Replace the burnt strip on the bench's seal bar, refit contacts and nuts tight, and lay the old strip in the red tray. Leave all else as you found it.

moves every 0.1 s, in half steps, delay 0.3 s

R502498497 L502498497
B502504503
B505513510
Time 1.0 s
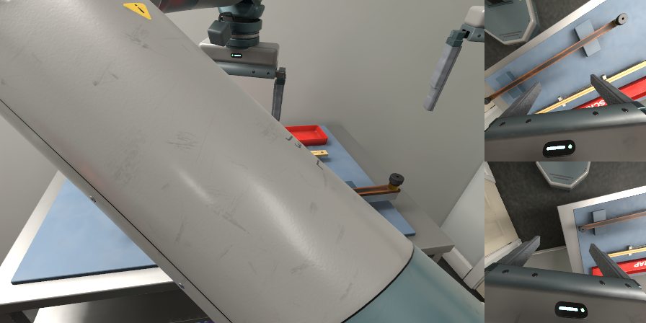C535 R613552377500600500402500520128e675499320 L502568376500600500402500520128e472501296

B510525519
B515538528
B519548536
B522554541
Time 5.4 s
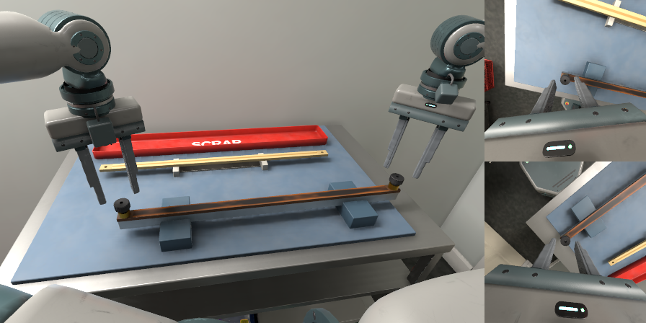C535 R594587377500600500419500559048e673507348 L447587352500600500585500553047e398517282

R502498497 L502496497
L504496495
hold
R502498497
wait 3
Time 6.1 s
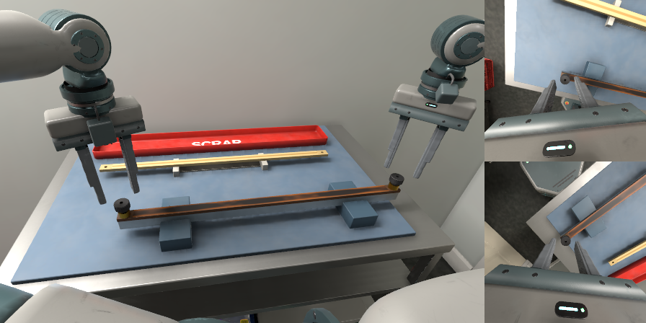C535 R594587377500600500419500559048e673507348 L448587352500600500585500553047e399517282

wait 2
R501514498 L500514497
R500530500 L500530497
R498540499 L501540496500502500500
R497538500 L501538498
R500526500 L501526498
R501516498 L501514498
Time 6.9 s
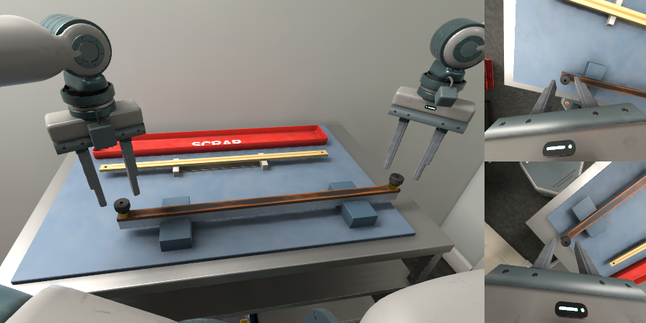C535 R594589377500600500419500559048e673508348 L448589351500600500585500553047e398518282

hold
L502500497
hold
R501498498500500500460 L501498498500500500460
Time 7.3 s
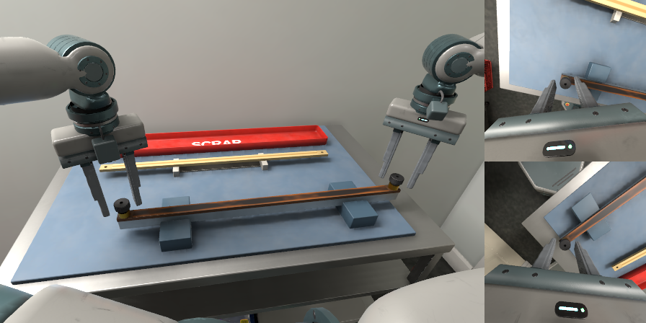C535 R593595377500600500419500559048e672510350 L447595351500600500585500552047e398520283

R501498498500500500460 L501498498500500500460
R501498498500500500463 L503498500500500500460
L501498498500500500490
L501498498500500500490
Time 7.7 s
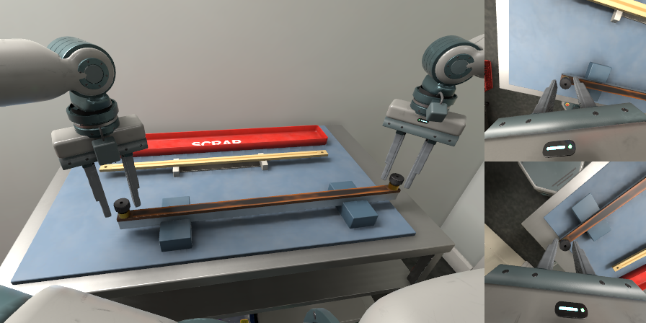C535 R593595377500600500419500559026e672510350 L448595351500600500585500552028e398520283

L501498498500500500490
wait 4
R501498498500454500500e500508503 L501498498500454500500e501498506
R501498498500408500500 L501498498500406500500
R501498498500374500500 L501498498500372500500
R501498498500364500500e509532512 L501498498500364500500
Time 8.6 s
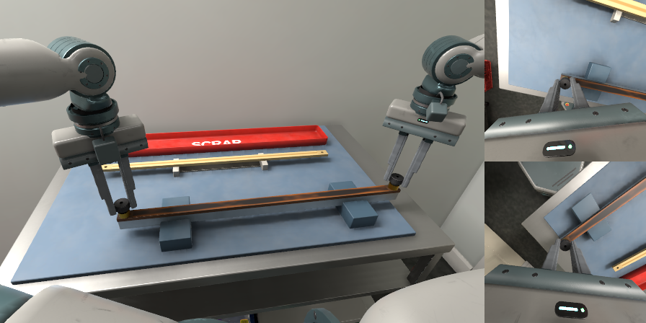C535 R593595377500600500418500558026e672510350 L448595351500600500585500553026e398520283

R501498498500362500500 L501498498500364500500e507480500
R501498498500362500500 L500498497500364500500
R501498498500362500500e504530511 L500498497500364500500
R501498498500362500500 L501498496500362500500
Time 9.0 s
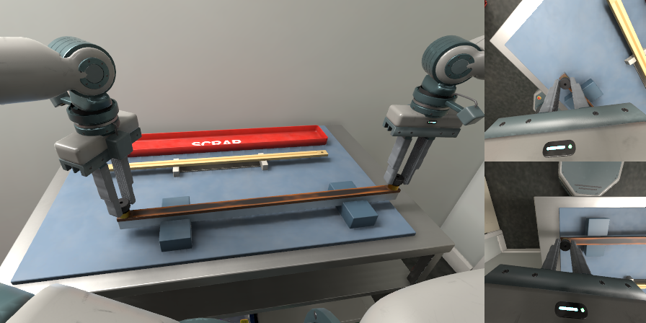C535 R593595377500600500401500488026e674515352 L448595352500600500527500596026e398518282

R501498498500362500500e503526510 L501498496500362500500e512474504
R501498498500364500500 L501498496500362500500
R501498498500364500500 L501498496500362500500
R500498497500364500500e501526508 L501498496500362500500
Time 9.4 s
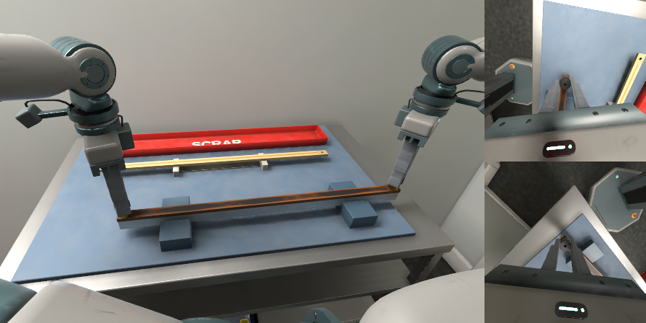C535 R593595377500600500442500418026e675520353 L448595352500600500447500585026e400514282

R500498497500362500500 L501498496500362500500
R500498497500362500500e501524508 L502498497500364500500
R500498497500362500500 L502498497500364500500e522462507
R500500497500362500500 L502498497500362500500
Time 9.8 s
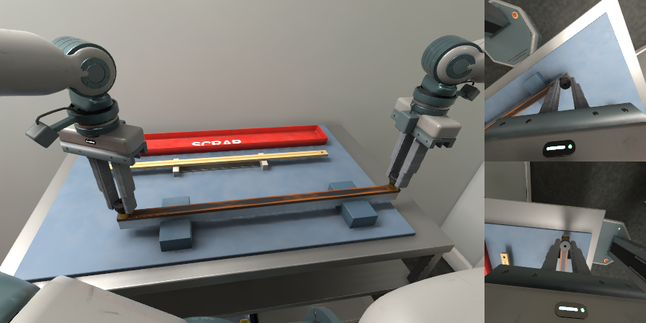C535 R593595377500600500521500402026e675524355 L448595352500600500401500517026e402509282

R500500497500362500500e500522507 L502498497500362500500
R500500497500362500500 L502498497500362500500
R500500497500362500500 L502500497500364500500
R500500497500362500500e500524507 L502500497500362500500
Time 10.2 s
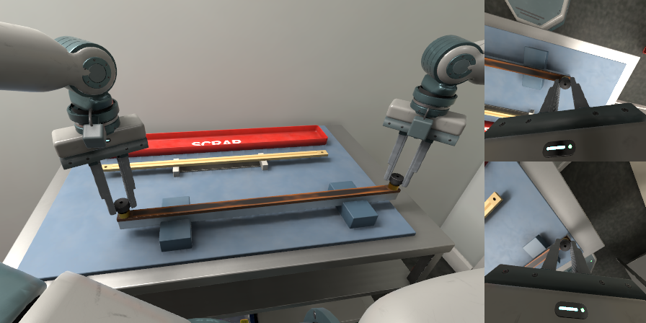C535 R593595377500600500581500442026e676529356 L448595352500600500415500447026e406502282

R500500497500364500500 L502500497500362500500
R501500496500370500500 L502500497500370500500
R501500496500410500500 L502500497500410500500
R501500496500452500500 L502500497500454500500
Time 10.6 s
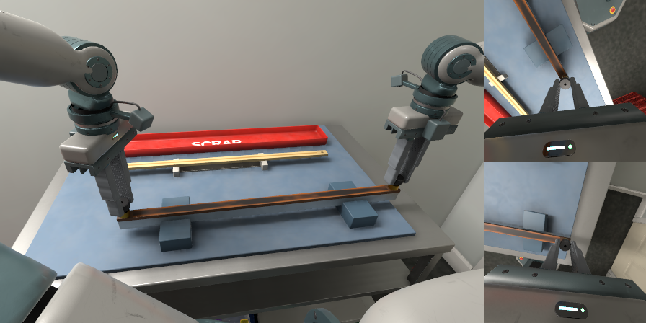C535 R593595377500600500595500532026e676533357 L447595352500600500493500400026e412493282

hold
hold
hold
R502500497500504500510 L502500497500502500510
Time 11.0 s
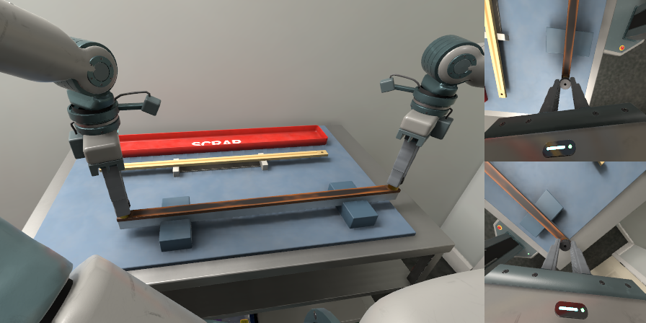C535 R593595377500600500568500574026e676536358 L447595352500600500542500409026e418486283

R502500497500512500509e497496500 L502500497500512500509
R501498498500550500500 L501498498500550500500
R501498498500592500500e498478496 L501498498500594500500
R500498497500622500500 L501498498501624498500
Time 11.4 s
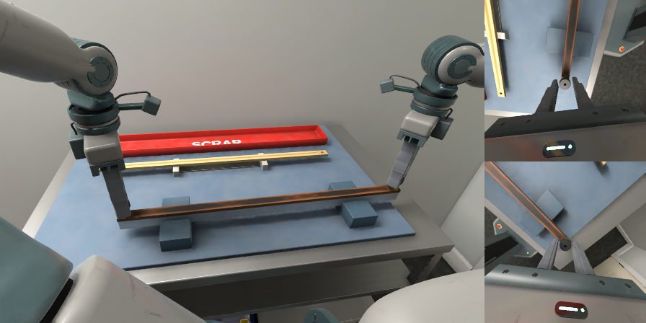C535 R593595377500600500568500574036e676536358 L448595351500600500542500409036e419485283

R500498497500632500500 L501498498500634500500
R501498498500634500500e498480496 L501498498500636500500
R501500498500636500500 L501498498500636500500
R503500500500636500500 L501498498500636500500
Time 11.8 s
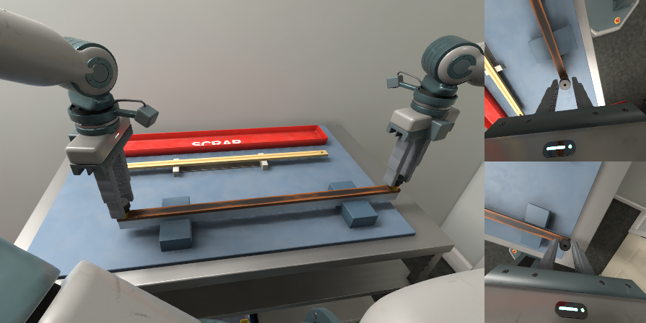C535 R593595377500600500596500528035e676533357 L448595351500600500488500401035e413491282

R501498498500636500500e496478495 L501498498500638500500
R501498498500636500500 L501498498500638500500
R501498498500636500500e498474493 L501498498500638500500
R501498498500636500500 L501498498500636500500
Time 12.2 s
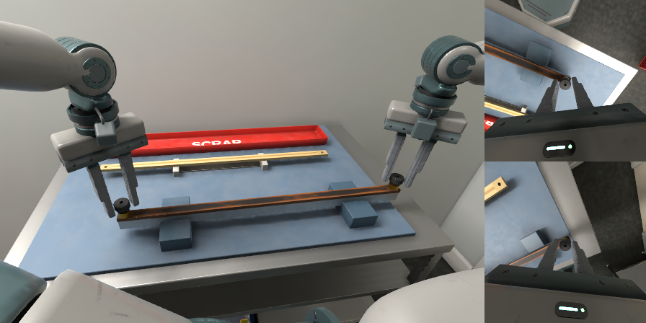C535 R593595377500600500586500448035e676530356 L448595351500600500419500442035e406501282

R502498497500634500500 L501498498502636501500
R501498498500634500500e495474494 L501498498502636501500
R501498498500636500500 L501498498500638500500
R501498498500636500500 L501498498499638502500
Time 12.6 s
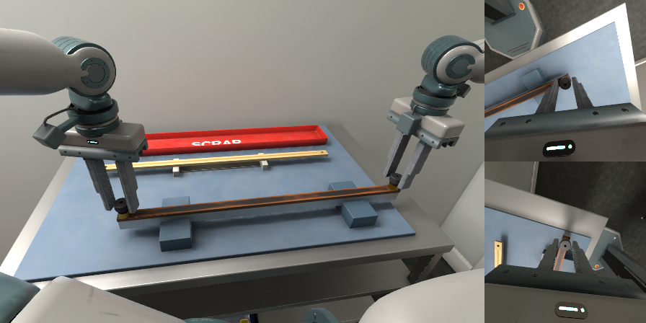C535 R593595377500600500530500405035e676525355 L448595351500600500401500512035e402508282

R501498498500636500500e495474494 L501498498500638500500e490528507
R502500497500636500500 L502498497502636501500
R501498498500636500500e490470493 L502498497500636500500
R501498498500634500500 L500498497500638500500
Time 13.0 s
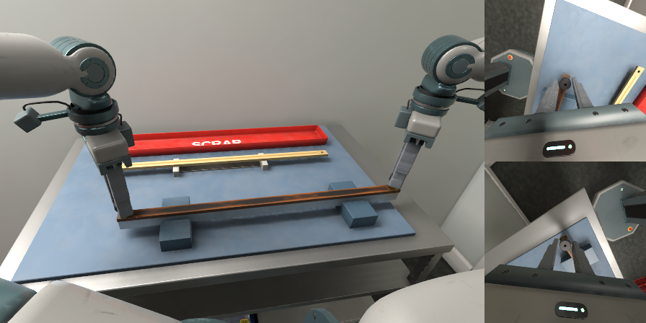C535 R593595377500600500442500419035e675521354 L448595352500600500451500587035e400513282

R501498498500634500500e492470491 L501498498500638500500
R504500498500636500500 L501500498500638500500
R501498498500636500500 L501498498502636501500
R501498498500636500500e490468490 L501498498500636500500e494520505
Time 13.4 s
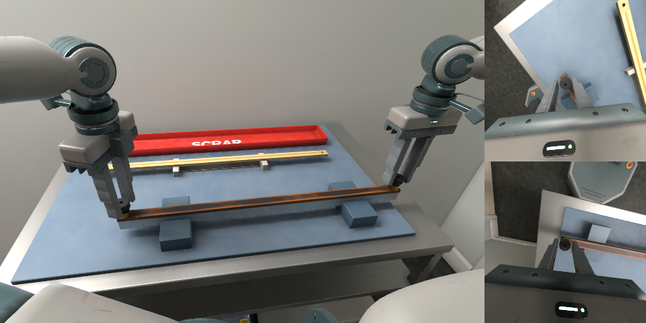C535 R593595377500600500401500487035e674516352 L448595351500600500532500595035e399517283

R501498498502636501500 L501498498500638500500
R501498498500636500500 L501498498500638500500
R502498497500628500500e487468490 L502498497500630500500
R501498498500590500500 L504498498500590500500
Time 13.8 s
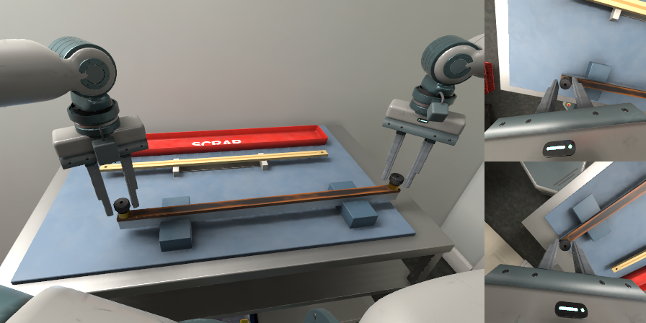C535 R593595377500600500417500556035e672511351 L448595351500600500587500550035e398521283

R501498498502546501465 L502498497500546500465
R501498498502512501500
R503498500500492500500 L501496498500492500500
R504500498500450500500 L501496498500450500500
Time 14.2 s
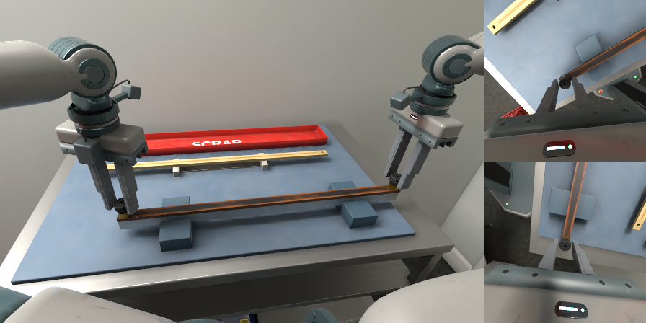C535 R593595377500600500481500598035e670505349 L448596351500600500596500473035e397523283

R502500497500408500500e510526510 L501496498500406500500e503494502
R503500500500376500500 L501496498500376500500
R503500500500366500500e510534513 L501496498501366498500
R503500500500362500500 L501496498500364500500
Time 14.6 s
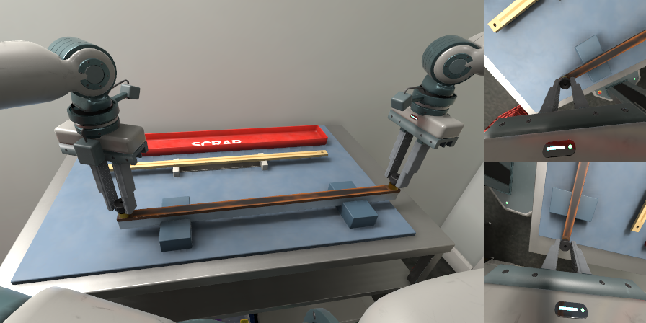C535 R593595377500600500468500595026e670505349 L448596351500600500599500486026e397523283

R503500500500362500500 L501496498500362500500
R501500498500362500500e509534512 L501498498500362500500e503484500
R501500498500364500500 L501498498500362500500
R501500498500364500500 L501498498500362500500
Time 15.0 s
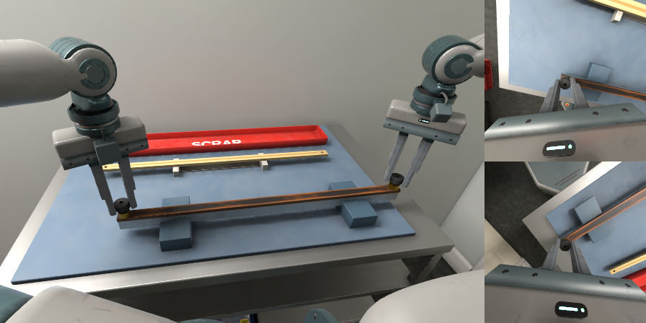C535 R593595377500600500410500543026e672511351 L448596351500600500579500561026e398521283

R501500498500362500500e504530511 L500498497500362500500
R501500498500362500500 L500498497502362501500
R500500500500362500500 L500498497502362501500e508480499
R500500500500362500500e503528510 L500498497502362501500
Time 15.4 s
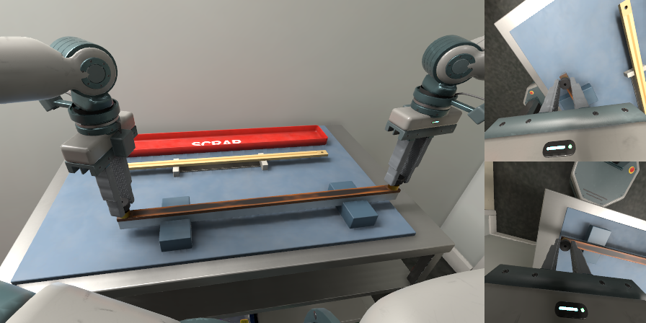C535 R593595377500600500408500462026e674517352 L448596352500600500507500600026e399517283

R501500498500362500500 L500498497500362500500
R500500497500362500500 L501498496500362500500
R500500497500364500500e500526510 L501498496500362500500
R500500497500364500500 L501498496500364500500
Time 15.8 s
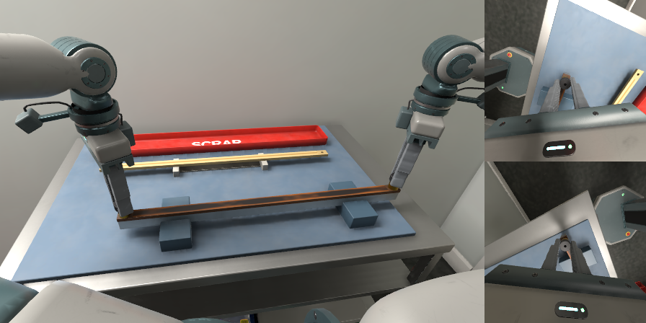C535 R594595377500600500457500410026e675521354 L448595352500600500438500579026e400514282

R500500497500362500500 L501498496500364500500
R500500497500362500500e498524509 L501498496500362500500e521462506
R500500497500362500500 L501498496500362500500
R500500497500362500500 L501498496500362500500
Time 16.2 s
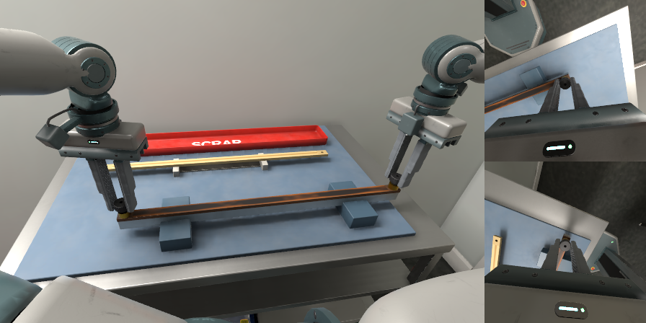C535 R594595377500600500547500412026e676526355 L448595352500600500400500497026e403508282

R500500497500362500500e498526509 L504498495500364500500
R500500497500362500500 L504498495500362500500
R501500496500362500500e498520506 L504498495500362500500
R501500496500362500500 L502498497500362500500
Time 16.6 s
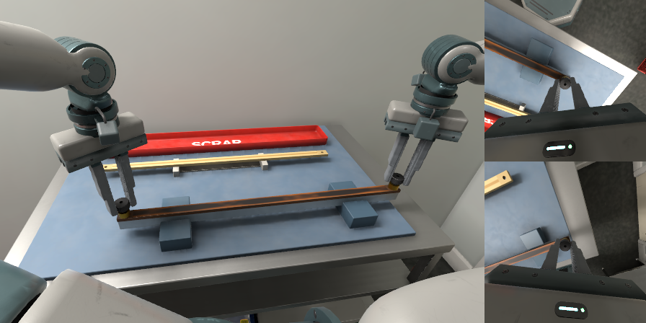C535 R593595377500600500597500476026e676530356 L447595352500600500436500423026e406501281

R501500496500370500500 L502498497500370500500
R501500496500410500500 L502498497500410500500
R501500496500454500500 L502498497500454500500
hold
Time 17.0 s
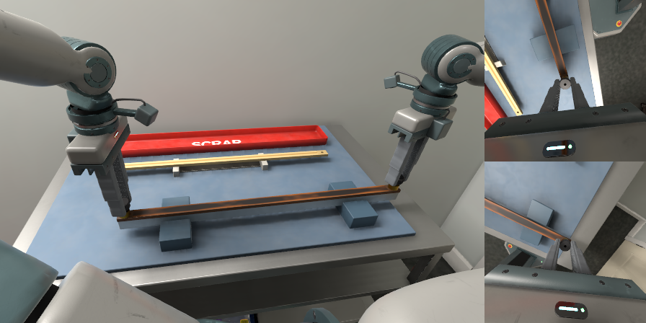C535 R593595377500600500583500556026e676534357 L447595352500600500514500401026e413492282

hold
hold
R502500497500502500510 L504498498500502500510
R502500497500512500508e497496500 L504498498500510500509
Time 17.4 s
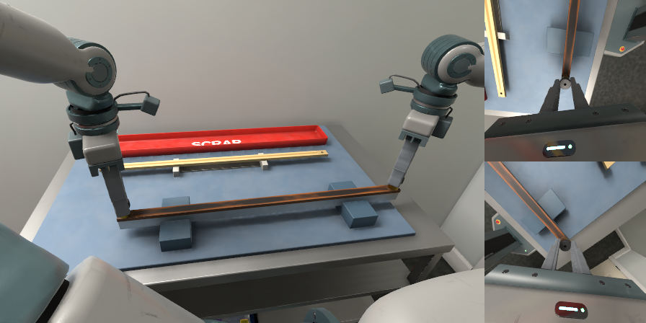C535 R593595377500600500562500578026e676536358 L447595351500600500542500409026e417487283

R502500497500550500500 L502498497500550500500
R501500498500592500500e501482496 L501498498500592500500
R500500497500622500500 L500500497500624500500
R498498499500634500500 L498500499500634500500
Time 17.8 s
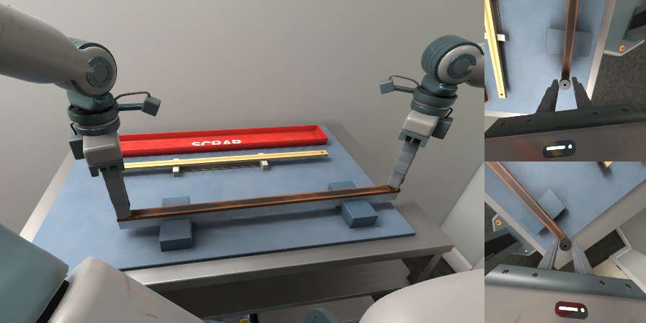C535 R593595377500600500565500576034e676536358 L448595351500600500539500408035e417487283

R501498498500638500500e498480496 L500498497499636502500
R501498498500638500500 L501498498499636502500
R501498498500638500500e496474495 L501498498500638500500
R501498498500638500500 L501498498500638500500
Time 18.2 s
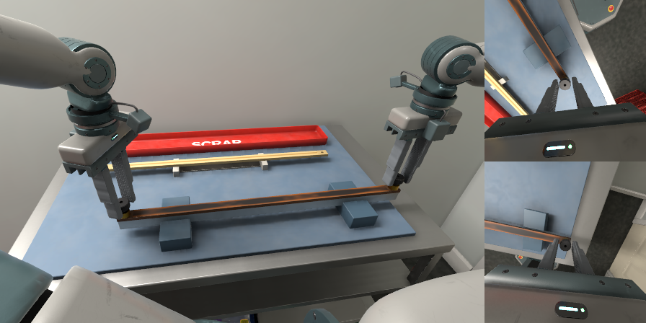C535 R593595377500600500599500514034e676533357 L448596351500600500468500405035e410495282

R501498498500638500500 L500498497500636500500
R502498497500636500500e498476493 L501498498500636500500
R504500498500636500500 L501498498500636500500
R501498498500636500500 L501498498502638501500
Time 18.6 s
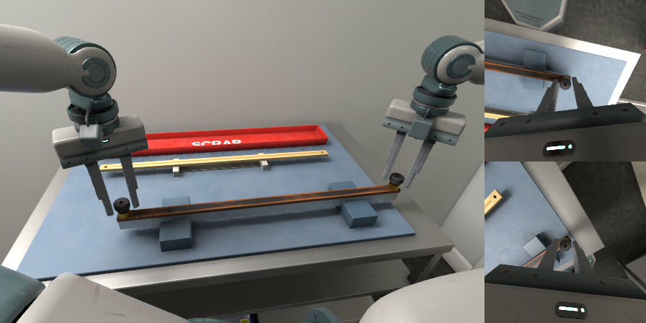C535 R593595377500600500576500435034e676529356 L448595351500600500408500461035e405504282

R501498498500638500500e494474495 L501498498502638501500
R501498498500638500500 L502498497500638500500e487530508
R501498498500638500500 L501498498500636500500
R501498498500638500500 L501498498500636500500
